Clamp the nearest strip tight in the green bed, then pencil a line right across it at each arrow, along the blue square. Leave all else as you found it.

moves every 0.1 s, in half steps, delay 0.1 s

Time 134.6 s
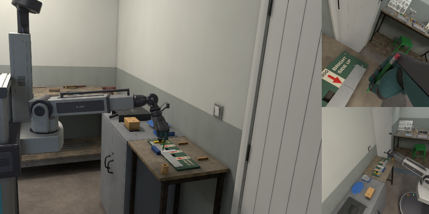C514 R521645647516596522539514409000t515539622i523550620m507555623r492528564l483531556e474597661

R516502404484500500500
R515502408486500501500
R514502416486500501500
R510502437488500501500
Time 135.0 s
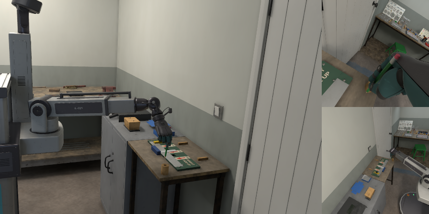C514 R524646626515598512539505408000t515539622i523550620m507555623r492528564l483531556e477599648

R506502461492500499500
R504502481
hold
hold
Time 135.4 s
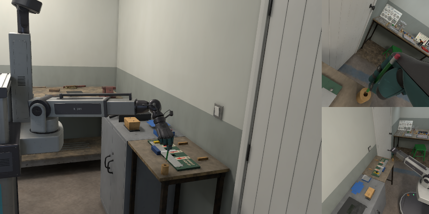C514 R525646618516599507539501408000t515539622i523550620m507555623r492528564l483531556e478600642

hold
hold
Rt499513495
R500500502
hold
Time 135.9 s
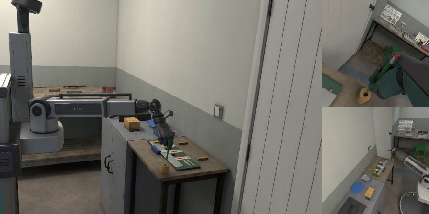C514 R525646619516599507539500408000t515539622i523550620m507555623r492528564l483531556e478600642

hold
hold
R502516498500500502500
R500532496500500504500
R498544496
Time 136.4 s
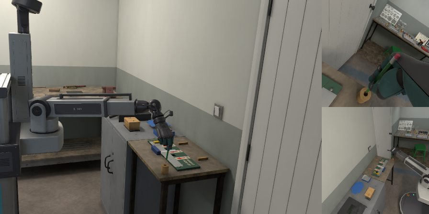C514 R525647619515599507539501408000t515540622i523550620m507555623r492528564l483531556e479601642

R498544498m499489494
R498540498
R498532498
R498524500
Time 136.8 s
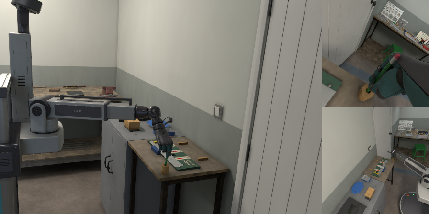C514 R524656618514599507539501408000t515540622i523550620m507555623r492528564l483531556e478608641

R498518500
R500510500
hold
hold
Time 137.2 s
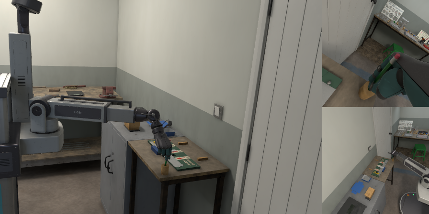C514 R524660618514599507539501408000t515540622i523550620m507555623r492528564l483531556e478611641

Rt499510496m499492496
Rt500503499i500499500m500497499r500500499
Rt500499500i500501500m500501500r500500501
Rr499500500
Rt499499500r500500499
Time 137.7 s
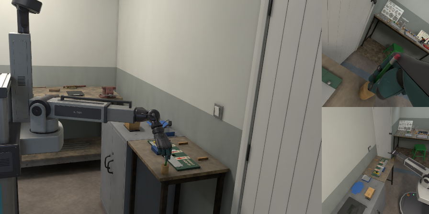C514 R524660618514599507539501408001t516538622i523551620m507556624r492528565l483531556e478611641

Ri500501501m500501500r500500499
Rt500497500i500503501m500503500
Rt500493499i500509502m500507499r500500503l500500503
Rt500491499i500513502m499509499l499500505
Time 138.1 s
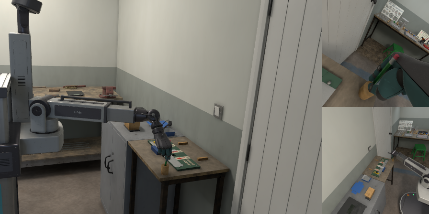C514 R524660618514599507539501408005t515536622i523553621m507559623r492528565l483531557e478611641

Rt500491500i500513502m499509500r499502509l500500510
Rt500495500l500500505
Rm500502500r499501504l501500506
Rr500501503l500500504
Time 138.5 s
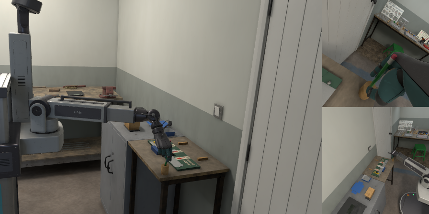C514 R524660618514599507539501408025t515527622i523567623m506568623r491530574l482531565e478611641

Rr500501503l500500504
R498500500502500500500t500499500i500502500m500501500r500501503
R483500494505500491500t500498500i500503500m500502500l500501502
R467496487506500483500
R450494485508502477500l500501502
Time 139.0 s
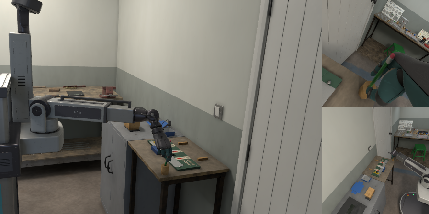C514 R523660617516598509540502408027t515526622i523569623m506569623r491531577l482531569e475611640

R445494491510502475500t500499500i500501500m500502500
R449496517506500481500t500496500i500504500m500504500l500501502
R458498546503498488500m500504500l500501501
R471500573500492496500
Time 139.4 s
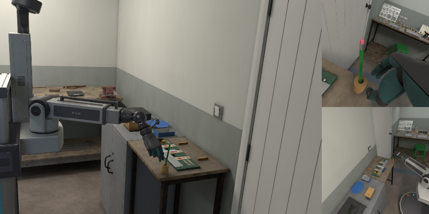C514 R512659617532594514539501408032t515524622i523571623m506571623r491531578l482532570e458613638

R483502588498482500500
R495504593492466505500
R503506590488452505500
R509506586486442505500
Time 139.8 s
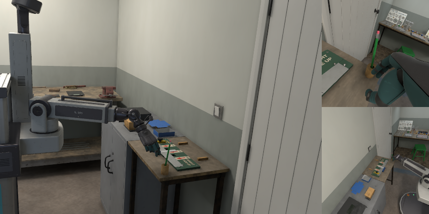C514 R508659634531594516551498414037t515521622i523574623m506574623r491531578l482532570e450614649

R511506585485436508500
R511506585485434508500
R509508588485434508500
R507508586484434506500
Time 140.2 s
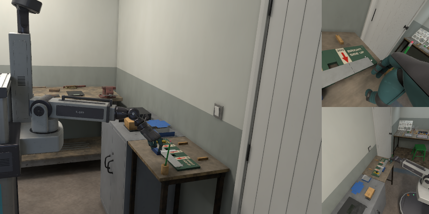C514 R509660652519597516583493445037t515521622i523574623m506574623r491531578l482532570e450614656

R505508586485434508500
R503506586487434507500
R505506586487434507500
R505506586486434505500
